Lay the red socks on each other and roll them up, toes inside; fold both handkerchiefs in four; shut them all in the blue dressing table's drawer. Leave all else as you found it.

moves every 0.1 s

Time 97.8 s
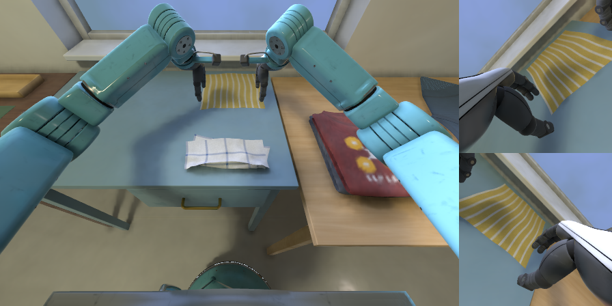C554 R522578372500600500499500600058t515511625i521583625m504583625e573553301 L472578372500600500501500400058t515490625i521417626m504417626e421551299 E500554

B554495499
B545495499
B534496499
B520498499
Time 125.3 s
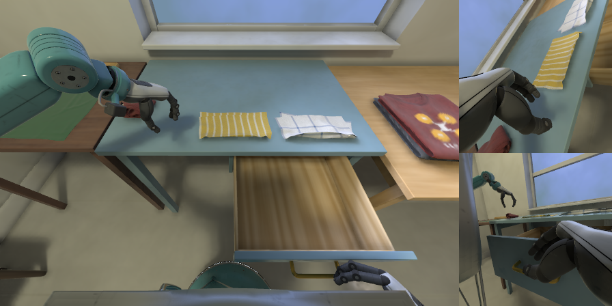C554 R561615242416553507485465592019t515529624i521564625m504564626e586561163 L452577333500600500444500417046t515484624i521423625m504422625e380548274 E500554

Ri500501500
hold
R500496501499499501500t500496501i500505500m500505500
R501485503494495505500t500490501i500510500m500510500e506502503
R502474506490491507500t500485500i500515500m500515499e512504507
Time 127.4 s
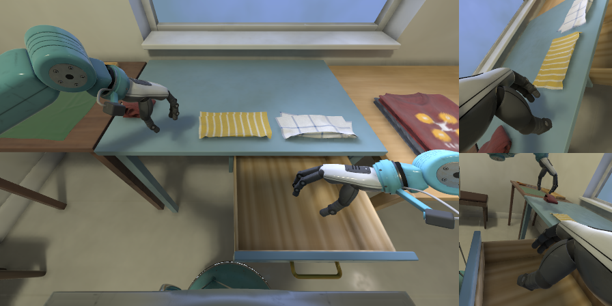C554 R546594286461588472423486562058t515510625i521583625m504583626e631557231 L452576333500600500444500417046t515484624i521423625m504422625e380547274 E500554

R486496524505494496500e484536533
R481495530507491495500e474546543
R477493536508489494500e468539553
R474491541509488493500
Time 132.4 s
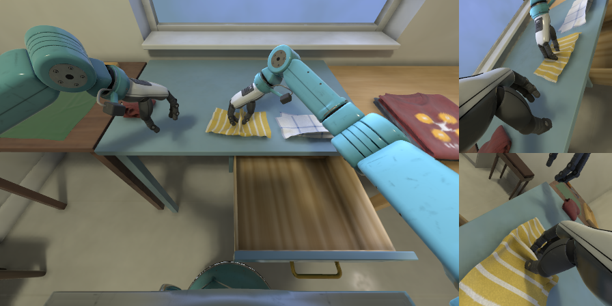C554 R507599358500600501400500497013t515538624i521574626m504559626e564560300 L452576333500600500444500417046t515484624i521423625m504422625e380547274 E500554

R503503500t500503500
R503496500t500504500
R502487500
R501477500t500505500
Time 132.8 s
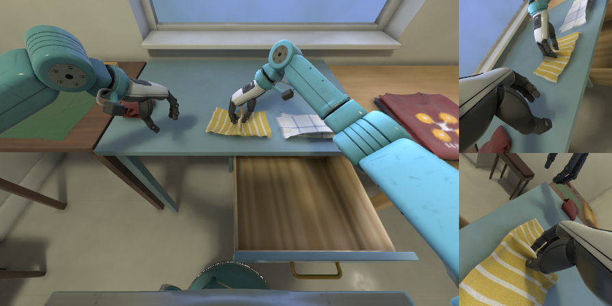C554 R507596358501600500400501497009t515542624i521573626m504559626e564558300 L452576333500600500444500417046t515484624i521423625m504422625e380547274 E500554

R501471499
R503467498t500504500
R506464496
R508460495500501501500t501509496i500491498m501495498
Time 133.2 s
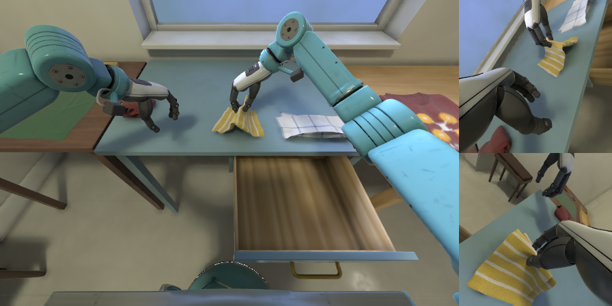C554 R509582357501600500400501497005t516546625i521573626m504559626e566553302 L452576333500600500444500417046t515484624i521423625m504422625e380547274 E500554

R509457494t502519490i500483496m501491496
R510455493t503529485i499477493m501486494
R508464494t502525488
R504482497
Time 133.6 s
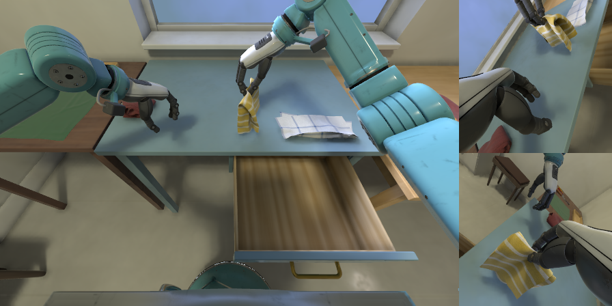C554 R513566354501600501400501498000t517552623i521566625m504557626e569547303 L452576333500600500444500417046t515484624i521423625m504422625e380547274 E500554

R501496499499501501500t501524487
R500500500i499481494m501487494
R500500500500500500500t501524487
hold
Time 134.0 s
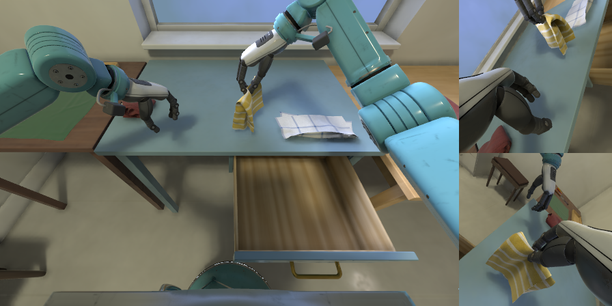C554 R513565354500600500400500499000t517552623i521566625m504557626e569546303 L452576333500600500444500417046t515484624i521423625m504422625e380547274 E500554

Rm501487494
Rt502525486m501486494
hold
hold
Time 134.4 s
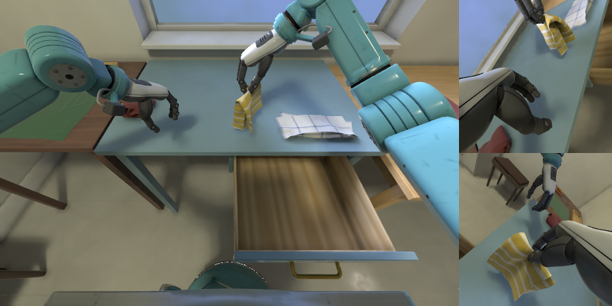C554 R513565354500600500400500499000t517552623i521566625m503556626e569546303 L452576333500600500444500417046t515484624i521423625m504422625e380547274 E500554

Ri500481493
Rt502526486
hold
hold
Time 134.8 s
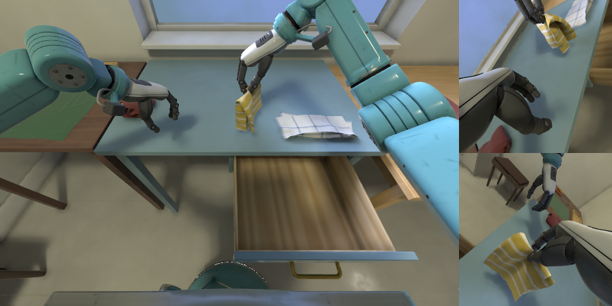C554 R513565354500600500400500499000t518553623i522566625m503556626e569546303 L452576333500600500444500417046t515484624i521423625m504422625e380547274 E500554

R513501493e517504496
R526502485
R534502481
R534502480
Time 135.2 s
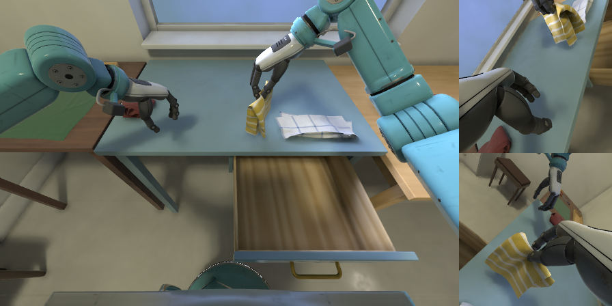C554 R523566348500600501400500499000t518553623i522566625m503556626e579549300 L452576332500600500444500417046t515484624i521423625m504422625e380547274 E500554

R534502479
R536502479
R537501479
R537502478
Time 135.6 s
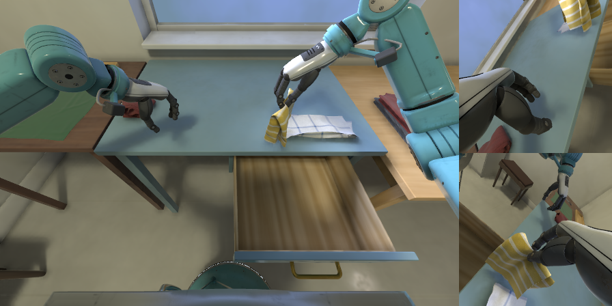C554 R538566340500600501400500499000t518553623i522566625m503556626e593554293 L452576333500600500444500417046t515484624i521423625m504422625e380547274 E500554

R538502477
R539502477
R540502477
R541502476
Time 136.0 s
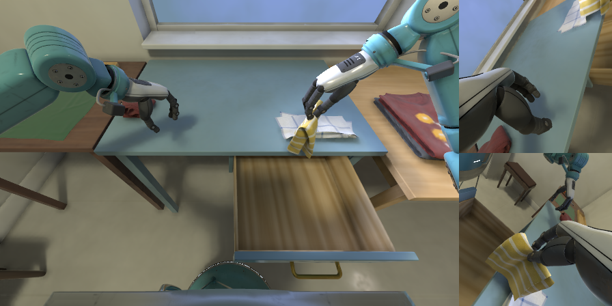C554 R555567330500600501400500499000t518553623i522566625m503555626e606557283 L452576333500600500444500417046t515484624i521423625m504422625e380547274 E500554

R542502475
R543502475
R544503475e529493463
R545503474
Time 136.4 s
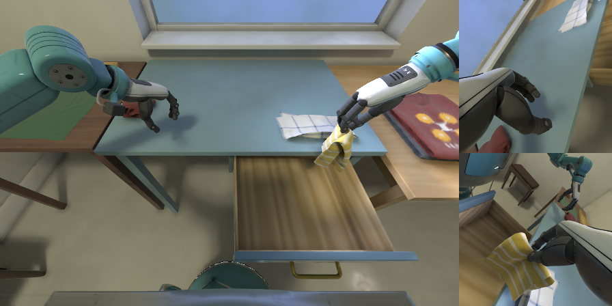C554 R573568320500600501400500499000t518553623i522566625m503555626e618556269 L452577333500600500444500417046t515484624i521423625m504422625e380547274 E500554

R546503472
R545505471
R537515469
R526525467e522463443
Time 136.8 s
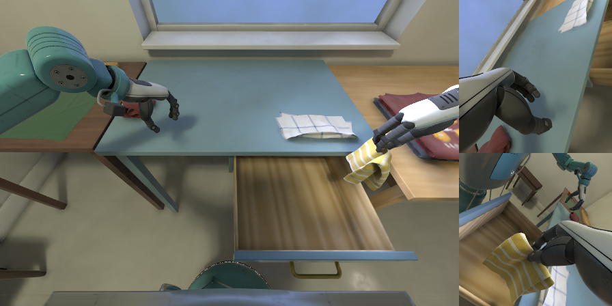C554 R590573308500600500400500499000t518553623i522566625m503555626e629550250 L452577333500600500444500417046t515484624i521423625m504422625e380547274 E500554

R514534466e517435444
R507538466e506422458
R505542465
R505544465
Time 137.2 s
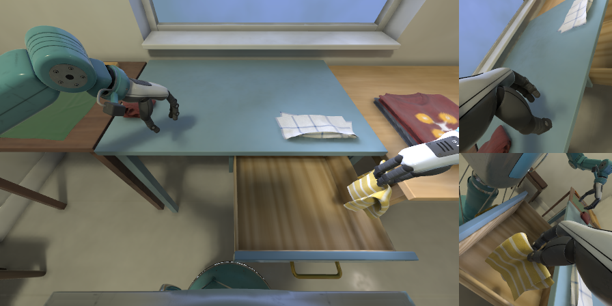C554 R594589293500600500400500498000t518553623i522566625m503555626e633523232 L452576333500600500444500417046t515484624i521423625m504422625e380547274 E500554

R505545466
R504545468
R501546478
R498547490
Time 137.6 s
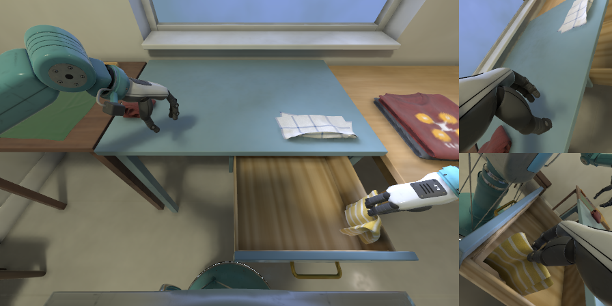C554 R595608282500600500400500499000t518553623i522566625m503555626e632519229 L452576333500600500444500417046t515484624i521423625m504422625e380547274 E500554

R492541497500500499500
R485532499500500498500
R476520500500500496500
R470512500500500494500
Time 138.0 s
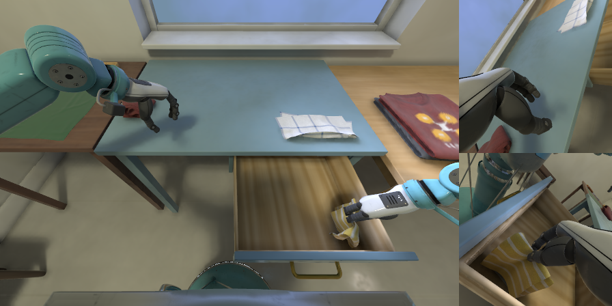C554 R587620282504600500400504499000t518553623i522566625m503555626e634529233 L452576333500600500444500417046t515484624i521423625m504422625e380547274 E500554

R466508500500500493500
R464509500500500493500
R464511500500500492500
R464514500500500491500
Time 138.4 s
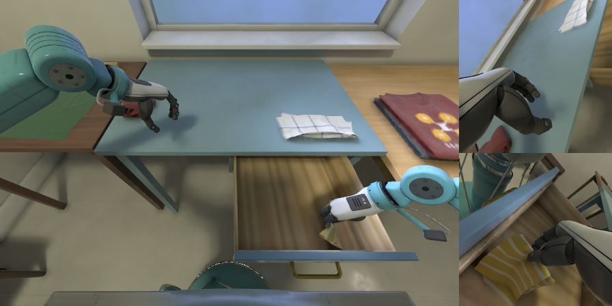C554 R573625281515599500401515498000t518553623i522566625m503555626e633542237 L452576333500600500444500417046t515484624i521423625m504422625e380547274 E500554

R465518501500500490500
R467521501500500490500e482559514
R470523501501501490500
R473524500501501490500
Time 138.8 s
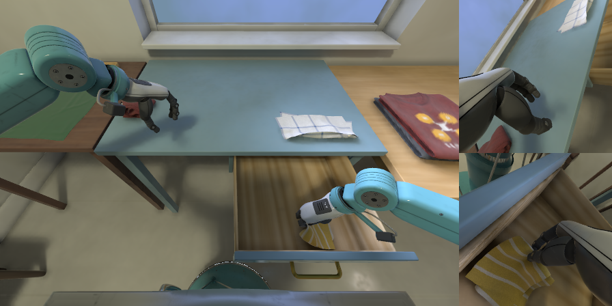C554 R560634282529596500404529499000t518553623i522566625m503555626e626565242 L452576333500600500444500417046t515484624i521423625m504422625e380547274 E500554

R476523500501500490500
R478522500500500491500
R481521500500500493500
R484519500500500494500
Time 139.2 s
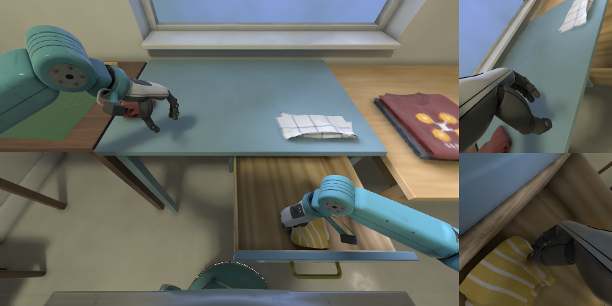C554 R552643281540592500408540499000t518553623i522566625m503555626e616580247 L452576333500600500444500417046t515484624i521423625m504422625e380547274 E500554

R490512500
hold
Ri498481493
R500501500500499500500
hold
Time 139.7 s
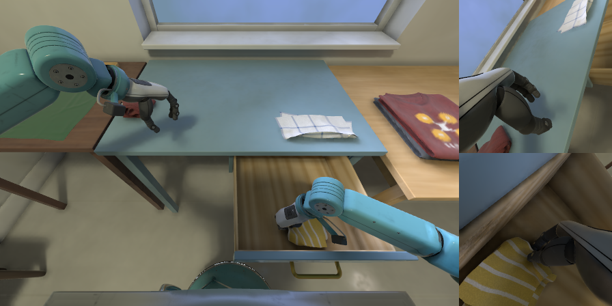C554 R550644282542591500409542499000t518552623i522566625m503555626e613584249 L452576333500600500444500417046t515484624i521423625m504422625e380547274 E500554

hold
R500501500
Rt500517491i499486495m501493496
Rt498490501i499500499m501510499
Rt497466502i500514500m501525500
Rt497459502i500518501m501522500
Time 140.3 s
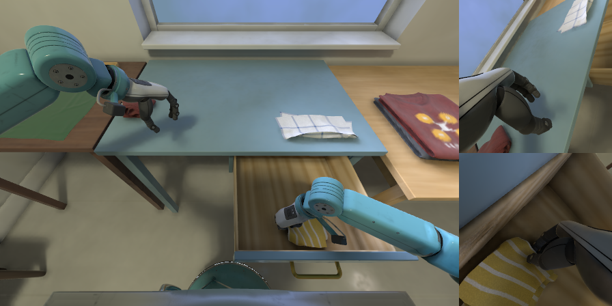C554 R550644281542591501409542498006t517544624i521566624m504564625e613584249 L452576333500600500444500417046t515484624i521423625m504422625e380547274 E500554

Rt498465500i500521501m500516500
Rt499482499i500521501m500516500
Rt500494499i500521500m500516500
Ri500522500m500516500
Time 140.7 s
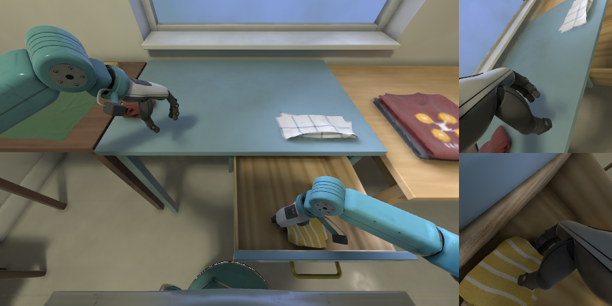C554 R550643282542591501409542498051t515510624i521575624m504579624e613583249 L452576333500600500444500417046t515484624i521423625m504422625e380547274 E500554

Ri500522499m500514501
Ri500522499m500512501
Ri500523499m499511502
Ri500522499m499511502
Ri500523499
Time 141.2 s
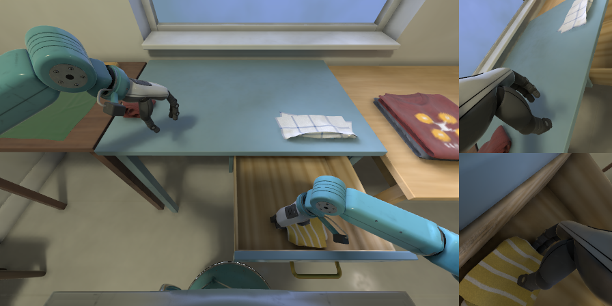C554 R550643282542591501409542498057t515510624i521580624m504584624e613583249 L452576333500600500444500417046t515484624i521423625m504422625e380547274 E500554

Ri500523499m499510503
Ri501523499
R499506499i501524498
R498503499
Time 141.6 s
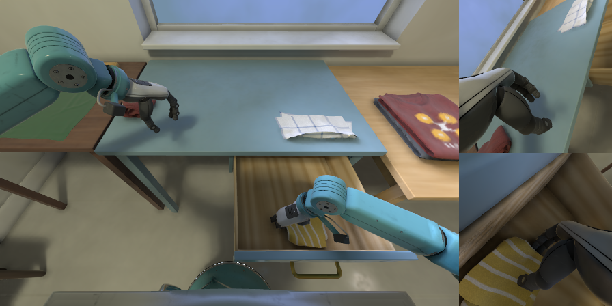C554 R550642282541591501409541498059t515510624i521583625m504585625e613583249 L452576333500600500444500417046t515484624i521423625m504422625e380547274 E500554

R495499499
R494492499500501499500
R494485499500501500500i500513498m500503500
R497476500500501503500i500497500m501494499
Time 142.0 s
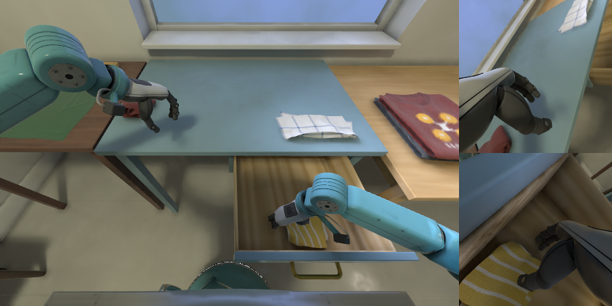C554 R548637281541591500409541499073t515510624i522603623m503593627e612583250 L452576332500600500444500417046t515484624i521423625m504422625e380547274 E500554

R503470500500501506500i499484502m501491499
R509465500500501510500i500482502
R512461500500501512500i500487501
R514458505500502513500
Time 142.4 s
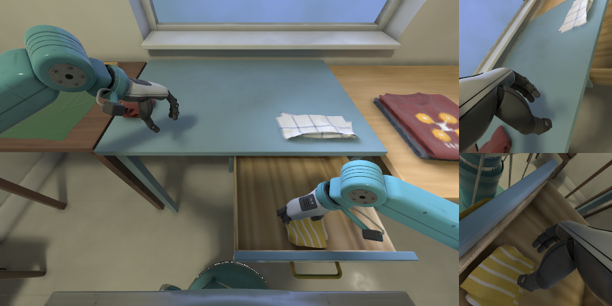C554 R551622282527596500404527501059t515510624i521585625m504584626e620574248 L452576333500600500444500417046t515484624i521423625m504422625e380547274 E500554

R515457514500502513500
R516461527500502511500i500499500
R516468539500502508500
R515473546500501505500
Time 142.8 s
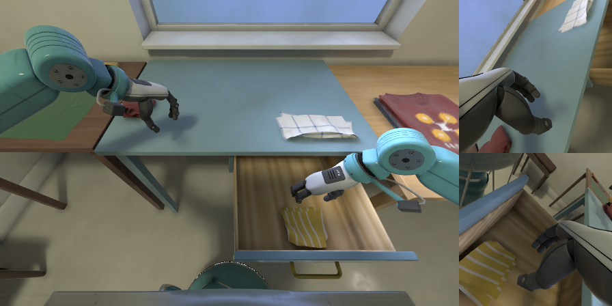C554 R556607294513599500401513504059t515510624i521584625m504584626e626562248 L452576333500600500444500417046t515484624i521423625m504422625e380547274 E500554

R514475548500501504500
R514475548500501504500
R515476548501502504500
R515476548501502504500
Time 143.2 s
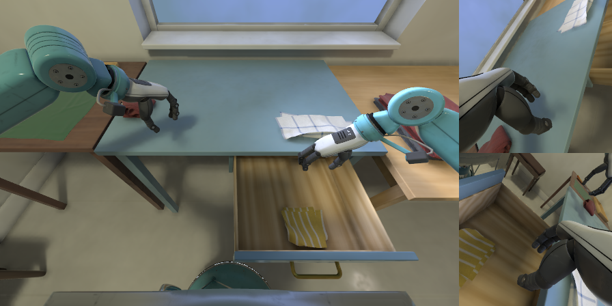C554 R562597314507600499400507505059t515510624i521584625m504584626e622564258 L452576333500600500444500417046t515484624i521423625m504422625e380547274 E500554

R514475548501501504500
R514476548501501504500
R515478548500501503500
R515486549500501502500
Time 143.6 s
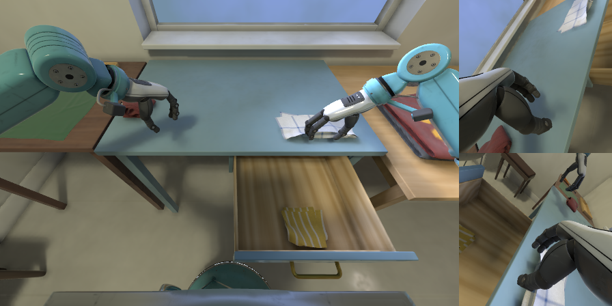C554 R568587334501600499400501506059t515510624i521584625m504584626e614563272 L452576333500600500444500417046t515484624i521423625m504422625e380547274 E500554

R516496549
R517506547501500499500
R516512544
R512520534501500498500
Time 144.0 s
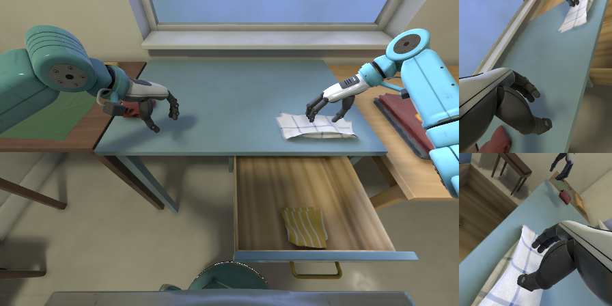C554 R574590353500600499400500506058t515510624i521584625m504584626e602557286 L452576333500600500444500417046t515484624i521423625m504422625e380547274 E500554

R508527521
R505529510501500498500
R503526504
R501517501
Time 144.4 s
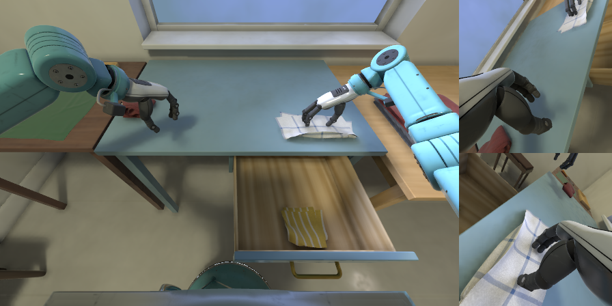C554 R575599357501600500400501506058t515510624i521583625m505584625e596557290 L452576333500600500444500417046t515484624i521423625m504422625e380547274 E500554

Rm500499500
hold
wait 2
R503507500t500504500i500496500m499497500
R504507500t500505500i500494500m499495500
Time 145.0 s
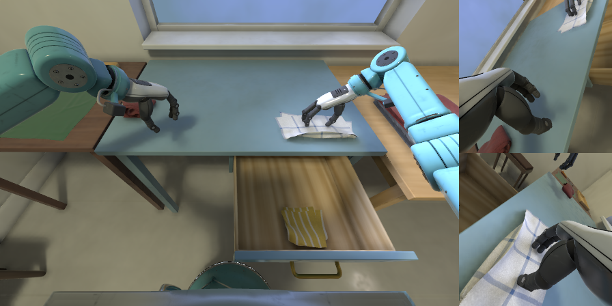C554 R575600357500600501400500505058t515510624i522583625m505583625e597558290 L452576333500600500444500417046t515484624i521423625m504422625e380547274 E500554

R505507500t500505500
R505507500t500505500m500496500
R505507499t499505500i500495500m500496500
R505507499m500496500
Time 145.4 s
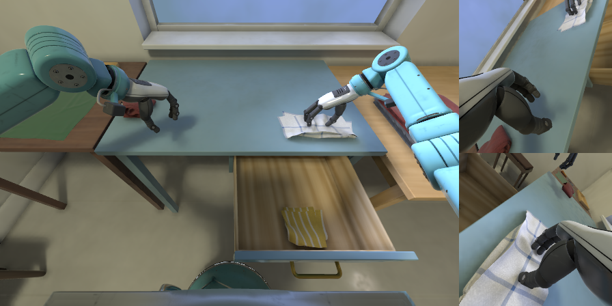C554 R576600358500600501400500506049t516515624i521579625m504578625e597557290 L452576333500600500444500417046t515484624i521423625m504422625e380547274 E500554

R506507499t499504500m500496500
R506507499t500504500i500495500m500496500
R506507499t500504500m500496500
R506507499m500496500
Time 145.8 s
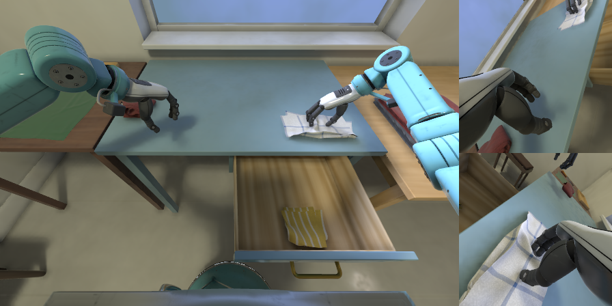C554 R578600357501600500400500506041t516520624i521577625m504574625e597557290 L452576333500600500444500417046t515484624i521423625m504422625e380547274 E500554

R506507499t499503500i500496500m500496500
R506507499t499503500i500496500m500496500
R506507499m500496500
R506507499t500502500i500496500m500496500
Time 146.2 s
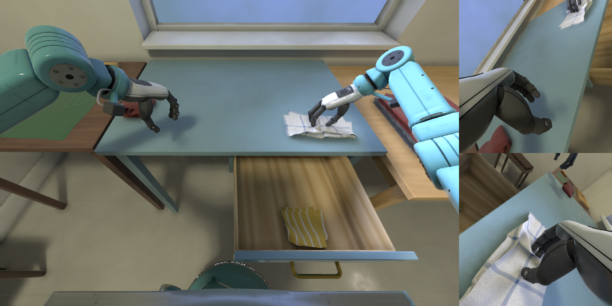C554 R579600357500600500400500506033t515524624i521575625m504569625e597557290 L452576333500600500444500417046t515484624i521423625m504422625e380547274 E500554

R506507500t500502500i500496500m500496500
R506507499t500502501m500496501
R506507499t500502501m500496501
R506507499t500502500i500496500m500496500
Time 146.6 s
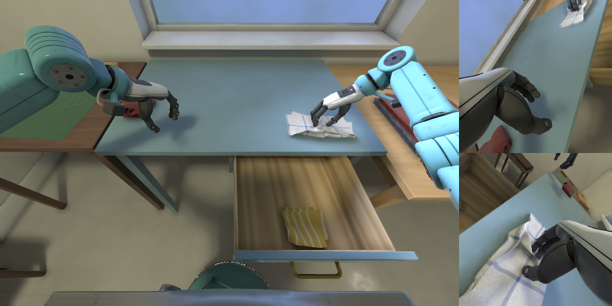C554 R580599357500600501400500506026t515528624i521573625m504565625e597556290 L452576333500600500444500417046t515484624i521423625m504422625e380547274 E500554

R506507499t500503500i500496500m500495500
R506507499t499503500m500495500
R506507499i500496500m500495500
R506507499t499502500m500495500
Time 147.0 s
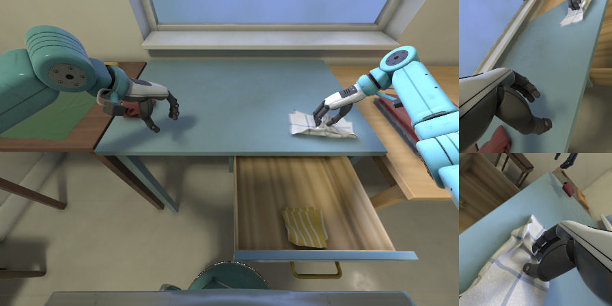C554 R581599357501600501400501506017t516532624i521569625m504560625e597556290 L452576333500600500444500417046t515484624i521423625m504422625e380547274 E500554

Rt500502500i500497500m500495500
Ri500497500m500495500
Rt500502501i500497501
R502506499i500497501m500496501
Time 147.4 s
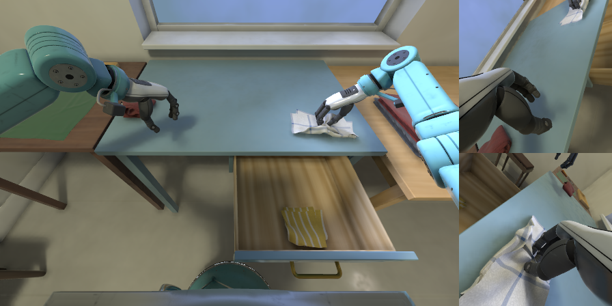C554 R582600357501600501400501506011t516534624i521565625m504555625e597556290 L452576333500600500444500417046t515484624i521423625m504422625e380547274 E500554

R502500499t500503500i500497500m500495500
R502492499t500505500i500495500m500495500
R502482499t500505500i500495500m500494500
R500473499t499505500
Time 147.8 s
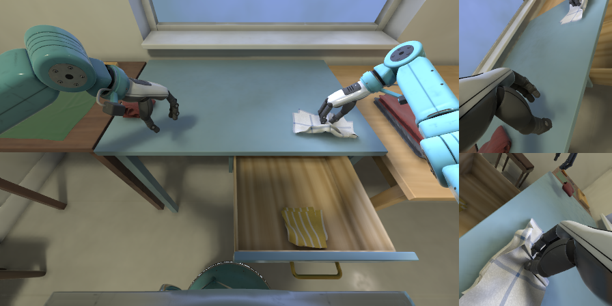C554 R583596357502600500400502506003t516537625i521561626m504550626e598554290 L452576332500600500444500417046t515484624i521423625m504422625e380547274 E500554

R500468497500499500500t499506500i500495500m500496499
R501466495500498500500t500508500i500494500
R502462493500497501500t500506499i500494499
R502459490500497501500t500504498i500492499e508482499
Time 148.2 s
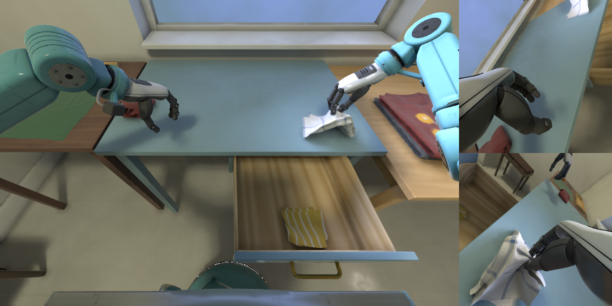C554 R583582355501600500400501503001t515538627i521558626m504550627e600549290 L452576333500600500444500417046t515484624i521423625m504422625e380547274 E500554

R503456488499496501500i500491499e507479498
R503457488499496501500e507477498
R502472493i500493498e504483499
Rt501518494i499490496m501493497
